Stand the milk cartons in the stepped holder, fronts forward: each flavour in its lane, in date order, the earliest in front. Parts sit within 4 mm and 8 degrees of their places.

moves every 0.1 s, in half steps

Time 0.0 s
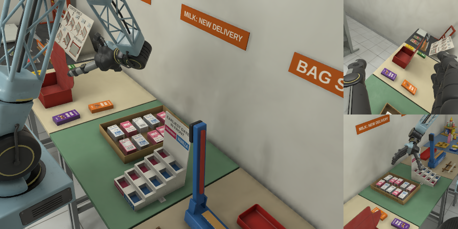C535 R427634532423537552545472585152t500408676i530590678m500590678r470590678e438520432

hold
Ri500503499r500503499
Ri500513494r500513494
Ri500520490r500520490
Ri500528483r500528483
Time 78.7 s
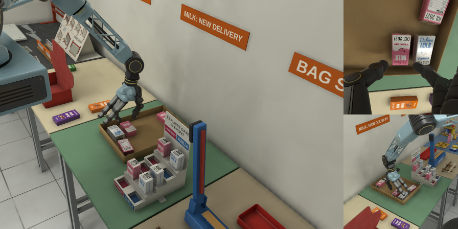C535 R464711546490599493418487444056t500459676i530625657m500538678r470622659e398557521

R500514502
R500530504502500500500
R500536502
R500528502
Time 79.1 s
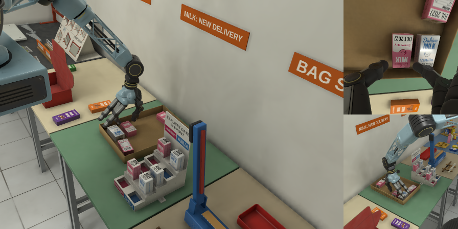C535 R464716547490599493418488444056t500459676i530625657m500538678r470622659e400561521

R502518502500504498500
R506514502500506498500
R510510504502508500500
R510510506502510500500
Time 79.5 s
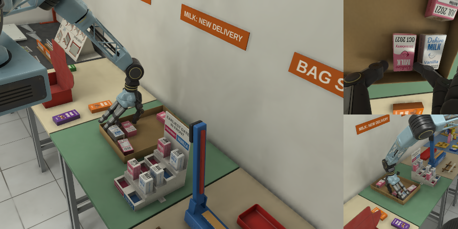C535 R465720547490599494416488447057t500459676i530625657m500539678r470622659e401564521

R508510504500510500500m500499500
R504508502500506500500
Rm500498500
hold
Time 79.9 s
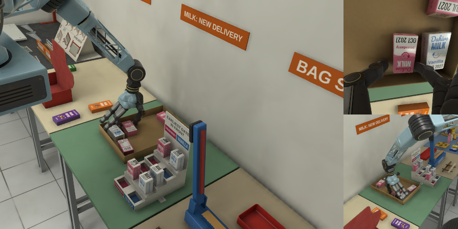C535 R466721548490599494413488451056t500459676i530625657m500539678r470622659e402566520

R502500500
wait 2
R500500500m500498500
Rt500504500m500499500r500502498
Rt500505500m500501500
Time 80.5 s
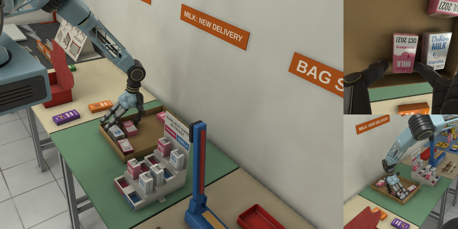C535 R466721548490599494414488451056t500459676i530625657m500538678r470622659e403566520

Rt500505500m500501500
Rt500505500r500503497
Rt500505500
Rt500502500m500499500
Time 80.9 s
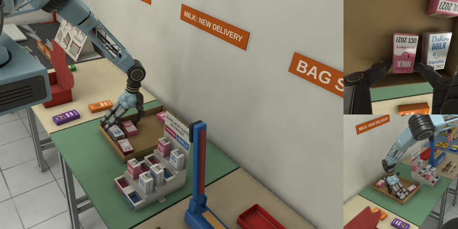C535 R466721548490599494414488451050t500466676i530625657m500539678r470621660e403566520

Rt500503499i500498502m500494499r500502498
Rt500504499i500493506m500490499r500498501
Rt500504499r500495504
Rt500505499i500492506m500492499r500494505
